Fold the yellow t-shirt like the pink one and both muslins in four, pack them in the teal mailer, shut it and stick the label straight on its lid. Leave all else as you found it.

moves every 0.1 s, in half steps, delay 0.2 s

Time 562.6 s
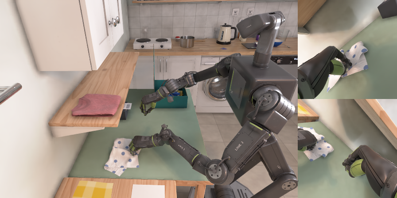C530 R492658487474597501404475490000t511543620i522548625m504551626r488551622l472553609e564638554 L474690449454589507588546487000t514451621i521449626m508448627r487453621l472451609e565655381

hold
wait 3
L502498499
hold
hold
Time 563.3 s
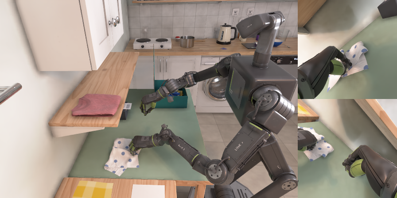C530 R492658487474597501404475490000t511543620i522548625m504551626r488551622l472553609e564638554 L474690449454589507588546487000t514451621i521450626m508447627r487453621l472451609e565655381

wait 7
L504498499
L518500499
L535502499499500498500
L543502499501500496500
Rt499501500 L543502499500500494500
L543502499498500494500
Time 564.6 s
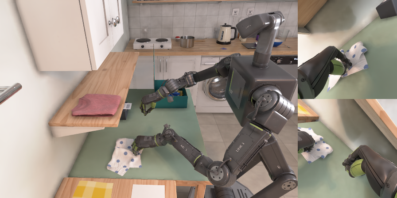C530 R492658487474597501404475490000t511543620i522548625m504551626r488551622l472553609e564638554 L479690449455589507588545487000t514451621i521450626m508447627r487453621l472451609e567656380

L543502499498500494500
L543502497498500494500
Rt499500500 L543502497498500494500e510500485
L543502499500500494500
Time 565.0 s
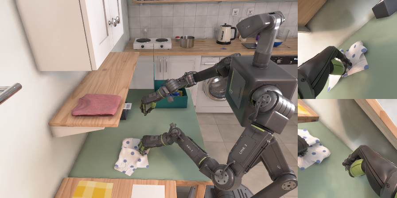C530 R492658487474597501404475490000t511543620i522548625m504551626r488551622l472553609e564638554 L488690449458591506590542487000t514451621i521450626m508447627r487453621l472451609e571657377

L543502499500500494500
L545502496498500492500
L545502498498500492500
L543502499498500494500
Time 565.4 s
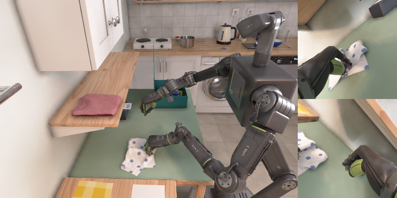C530 R492658487474597501404475490000t511543620i522548625m504551626r488551622l472553609e564638554 L497690449462592506591539487000t514451621i521450626m508447627r487453621l472451609e574658374

L541502499498500494500
L527502499
hold
hold
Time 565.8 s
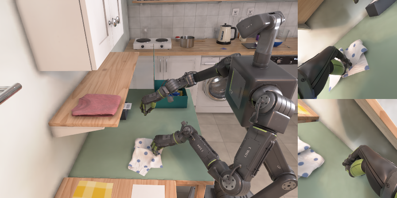C530 R492658487474597501404475490000t511543620i522548625m504551626r488551622l472553609e564638554 L505690449465594505593535486000t514451621i521450626m508447627r487453621l472451609e577659373

hold
L520502497501500496500
L536502496500500492500e506498490
L543502497499500490500
L541502497498500492500
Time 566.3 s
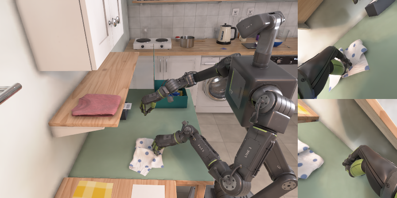C530 R492658487474597501404475490000t511543620i522548625m504551626r488551622l472553609e564638554 L507690449467594505593534486000t514451621i521450626m508447627r487453621l472451609e578659372

L541502497498500492500
L541502497498500492500
L543502497500500492500
L543502499500500492500
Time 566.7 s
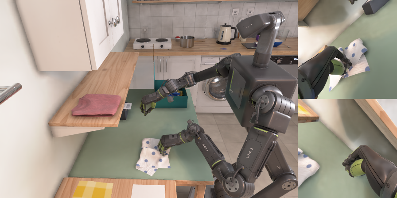C530 R492658487474597501404475490000t511543620i522548625m504551626r488551622l472553609e564638554 L515690448472596504595529486000t514451621i521450626m508447627r487453621l472451609e580660370

L543502499498500492500
L543502499498500492500
L541502497498500492500e509502495
L541502497498500494500e509500494
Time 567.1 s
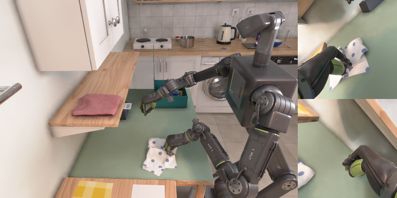C530 R492658487474597501404475490000t511543620i522548625m504551626r488551622l472553609e564638554 L524690448477597504596524486000t514451621i521450626m508447627r487453621l472451609e583661370

L541502497500500494500
L539502498500500492500
L527502499
hold
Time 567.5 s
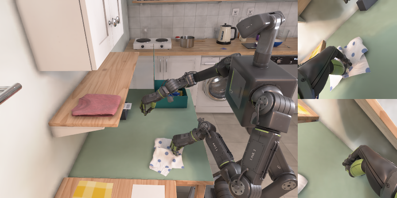C530 R492658487474597501404475490000t511543620i522548625m504551626r488551622l472553609e564638554 L532690447481598503597519486000t514451621i521450626m508447627r487453621l472451609e586661369

hold
hold
L502486499498500499500
L502470499
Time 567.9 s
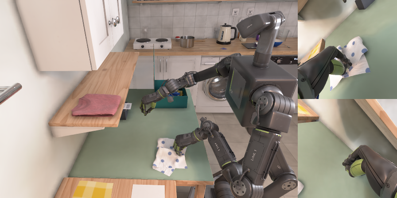C530 R492658487474597501404475490000t511543620i522548625m504551626r488551622l472553609e564638554 L535690447483598503597517486000t514451621i521450626m508447627r487453621l472451609e587662369

L500462500499500502500
L500462500497500503500
L496462499
L493460498499500504500
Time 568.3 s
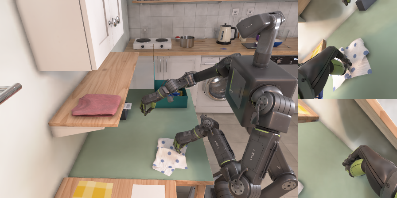C530 R492658487474597501404475490000t511543620i522548625m504551626r488551622l472553609e564638554 L535685447483599502597517486000t514451621i521450626m508447627r487453621l472451609e585662370

L495462497t505475485i498519491m496512494r500496500l500496500e480492501
L495464497501500504500t504482490i499514494m496509495
L498478499t503490495i500509497m497506497
Lt502499499i499501500m500503498
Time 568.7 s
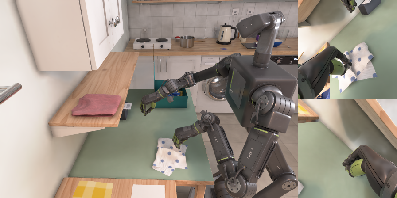C530 R492658487474597501404475490000t511543620i522548625m504551626r488551622l472553609e564638554 L534677447481598500597519486000t513451621i521450626m506447627r487452621l472450609e582661371

Lt500507502i497495502m500501500
Li499497501
Lt501505501
Lm501501499
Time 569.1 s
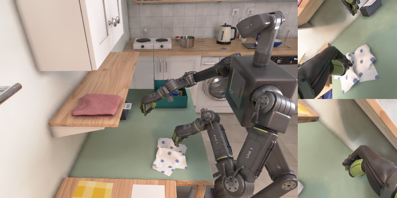C530 R492658487474597501404475490000t511543620i522548625m504551626r488551622l472553609e564638554 L534674446480598501597520486000t513451621i523452625m503448626r487449621l472447609e580660372

Lt500504501i501498501
L502500499t500504501
hold
Lt500504501i501497501
Lt500504501
hold
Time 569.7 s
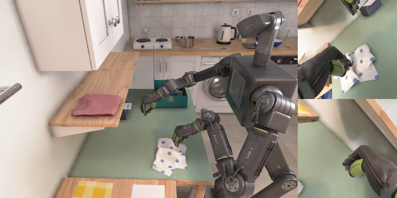C530 R492658487474597501404475490000t511543620i522548625m504551626r488551622l472553609e564638554 L534675446480598501597520486000t512453620i523452625m504448626r487449621l472447609e580660372

L494494485500502500500
L479488460498508499500
L469484440497512497500
L467482432499514496500
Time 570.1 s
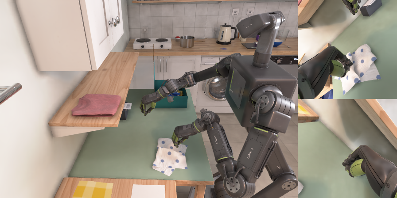C530 R492658487474597501404475490000t511543620i522548625m504551626r488551622l472553609e564638554 L532674444480598501597520484000t513455620i524449626m504449626r487449621l472447609e581660370

L466486435499514496500
L462496438497516495500
L460504438497518495500i500501500
L460506438497518497500
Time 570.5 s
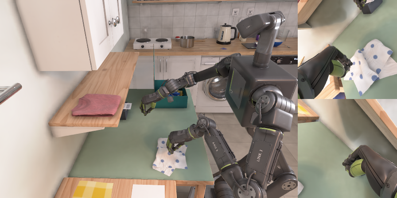C530 R492658487474597501404475490000t511543620i522548625m504551626r488551622l472553609e564638554 L525671430483599501595517474000t513455621i524449626m504449626r487449621l472447609e581649355

L469504453499514498500t499502501i499501500
L485500477
L499498496500502500500m500501500
hold
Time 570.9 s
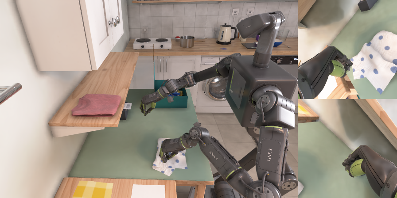C530 R492658487474597501404475490000t511543620i522548625m504551626r488551622l472553609e564638554 L517673419486599501592513462000t513456621i523450626m504449626r487449621l472447609e584637343

Lt499501500
Lm500501499
hold
hold
Lt499500501
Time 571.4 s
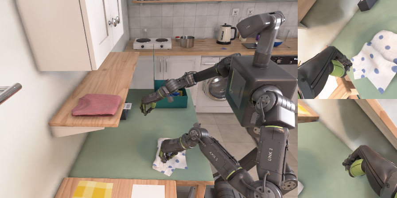C530 R492658487474597501404475490000t511543620i522548625m504551626r488551622l472553609e564638554 L517673419486599501592513462000t512457621i523450625m503449626r487449621l472447609e585637343

Li500501500
hold
Li499501500
hold
L501498502m501502499
L499498502 B498500500
L494498502 B496500500
L494496502 B495500500
L492496500 B494500500
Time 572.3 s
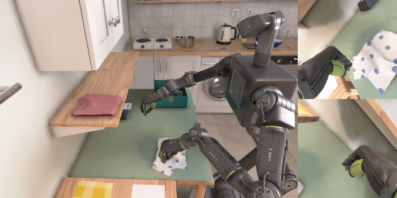C530 R492658487474597501404475490000t511543620i522548625m504551626r488551622l472553609e565638554 L517673419486599501592513462000t512456622i522451625m504449626r487449621l472447609e585637343

L488498501 B493500500
L484498502 B492500500
L482498503t500501500e483498507 B491500500
L482498501 B490500500
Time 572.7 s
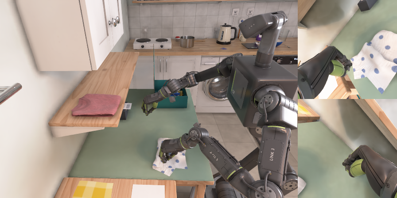C530 R495658486474597501404475490000t511543620i522548625m504551626r488551622l472553609e567638554 L517673419486599501592513462000t512456622i522451625m504449626r487449621l472447609e586637343

L482498501m500501500 B488500500
L478498502 B487500500
L476498502 B487500500
L474498503m500501499 B486500500
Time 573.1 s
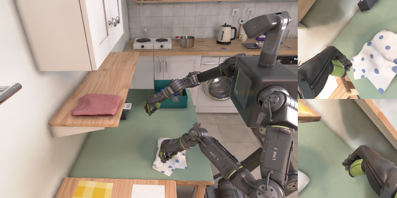C530 R499658486474597501404475490000t511543620i522548625m504551626r488551622l472553609e572638554 L517673419486599501592513462000t512457622i522451625m504449626r487449621l472447609e587637344

L472498503 B485500500
L471498502 B485500501
L471498502 B485500501
L469498502 B484500500
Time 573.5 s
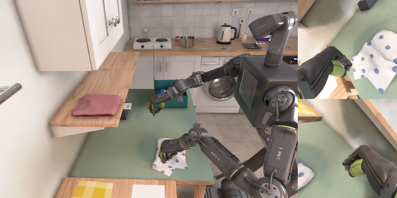C530 R505658486474597501404475490000t511543620i522548625m504551626r488551622l472553609e578638554 L517673419486599501592513462000t512457622i522451625m504449626r487449621l472447609e590638347

L469496502 B483500500
L469498502m500502499 B483500500
L469498502 B483500500
L468498503 B483500500
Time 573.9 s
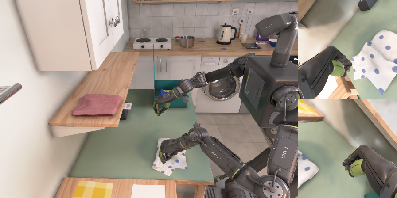C530 R512658485474597501404475490000t511543620i522548625m504551626r488551622l472553609e584638553 L517673419486599501592513462000t512457622i522451625m504449626r487449621l472447609e594638349

L469498502 B483500500
L469496502 B483500500
L469498502 B484500500
L471498502 B484500500
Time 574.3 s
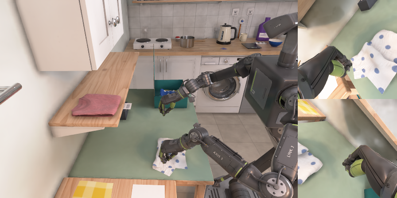C530 R520658485474597501404475490000t511543620i522548625m504551626r488551622l472553609e592638553 L517673419486599501592513462000t512457622i522451625m504449626r487449621l472447609e597639352

L472498503 B485500500
L474496503 B485500500
L474496503 B486500501
L475498500 B487500501
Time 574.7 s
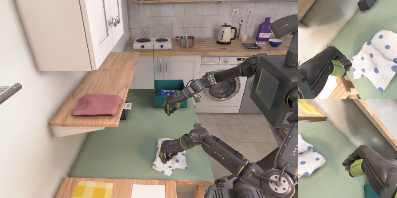C530 R526658485474597501404475490000t511543620i522548625m504551626r488551622l472553609e599638553 L517673419486599501592513462000t512457622i522451625m504449626r487449621l472447609e600639355

L477498500 B488500500
L480498501 B489500499
L482498503 B489500500
L484498502 B490500500
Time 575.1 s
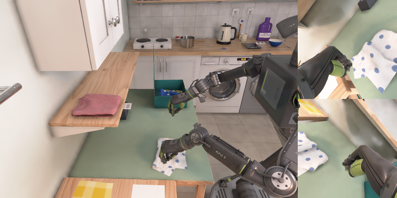C530 R532658484474597501404475490000t511543620i522548625m504551626r488551622l472553609e604638552 L517673419486599501592513462000t512457622i522451625m504449626r487449621l472447609e603638358

L488498501 B492500500
L490498501 B493500500
L490498501498500501500 B495500500
L492498500 B496500500
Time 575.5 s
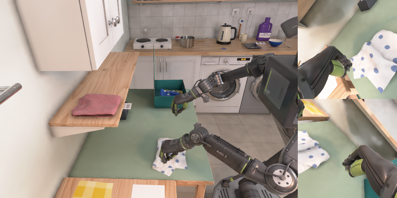C530 R537658484474597501404474490000t511543620i522548625m504551626r488551622l472553609e609638552 L518673419486599501592513462000t512457622i522451625m504449626r487449621l472447609e605638360

B497500500
L498498501
hold
hold
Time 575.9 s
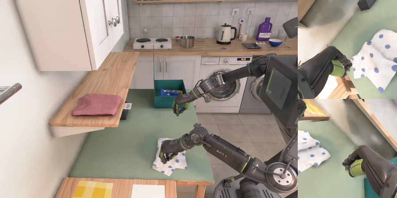C530 R538658484474597501404475490000t511543620i522548625m504551626r488551622l472553609e611638552 L517673419486599500592513462000t512457622i522451625m504449626r487449621l472447609e606637361

R504510482499506498500 L500502500
R507524463497512495500 L500506500499500498500i500501500
R508528452496514493500 L499510498
R508528454498514494500 L498508499
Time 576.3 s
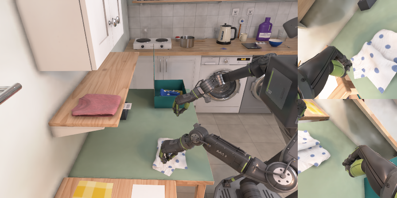C530 R539659483475597502404475491000t511543620i522548625m504551626r488551622l472553609e610638550 L517673419486599500592513462000t512457622i522451625m504449626r487449621l472447609e606637361

R508528454498512494500 L500508500
R507528457497512495500 L500508500499500498500
R507528457497514495500 L500508500
R509528456497514495500 L498508501
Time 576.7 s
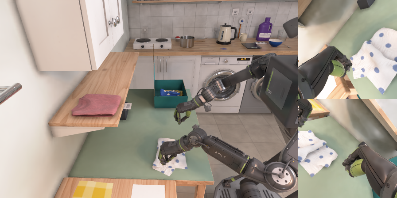C530 R540665473480598502402480502000t511543620i522548625m504551626r488551622l472553609e607643539 L516675418487599500592512462000t512457622i522451625m504449626r487449621l472447609e605638362

R507528457497514495500t499499500 L498508501501500498500
R507528459497514495500e493506450 L498508501
R508530462498512494500 L498510501
R505534465498510494500t499500500 L500516500499500498500i499502499
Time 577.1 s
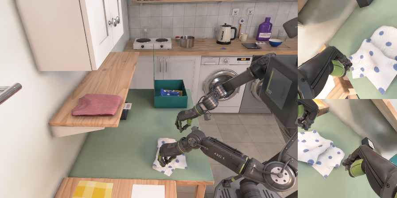C530 R541672463484599501402484512000t511543620i522548625m504551626r488551622l472553609e606647528 L516678418489599501592511462000t512457622i522451625m504449626r487449621l472447609e605638363

R504542476498510494500 L500522500t500499500
R504548484499508496500 L498528501
R503550489499506496500 L498532501499500498500
R504546491497504497500 L498530501
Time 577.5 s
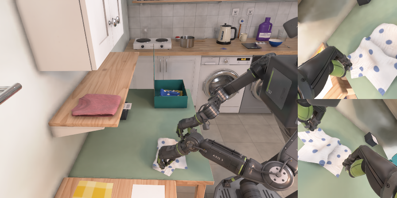C530 R542680455489599501403489521000t511543620i522548625m504551626r488551622l472553609e606649519 L515682418490600501592509462000t512457622i522451625m504449626r487449621l472447609e605639364

R505528495 L500518500
R502508501500502500500
R502498501
hold
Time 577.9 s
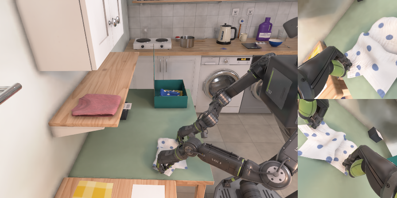C530 R543689453491600500403492524000t511543620i522548625m504551626r488551622l472553609e608652515 L514688418491600501592508462000t512456622i522451625m504449626r487449621l472447609e605641366

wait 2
L501498502
R501500502 L501500502t499500500
R501502502 L503500503
R502502501 L503502503
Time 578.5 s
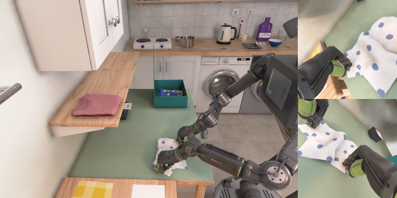C530 R543689453492600501403492525000t511543620i522548625m504551626r488551622l472553609e608652515 L514688418491600501592508462000t512456622i522451625m504449626r487449621l472447609e605641366

R502502501
R502502501t500507499i499493497m500496498r500496500l501496500 L502500501
R502502501t503520492i498486493m501492496 L502502501t501494498i499505498m501505498r500504500l500504500
R502504501t506532484i497481490m501489494 Lt503480491i498513495m501509496
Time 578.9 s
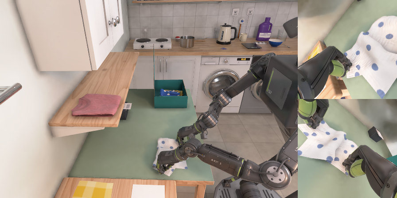C530 R543690453491600501403492525000t511543620i522548625m504551626r488551622l472553609e609652515 L514689418491600501592508462000t512456622i522451625m504449626r487449621l472447609e605641366

Rt507531483i498482490m502488494l500499500 L502504501t506469483i498520491m501512494
Rt508530483m503488494 Lt506469482i497519490m501513493
R503502503t508529483
Lt508471483
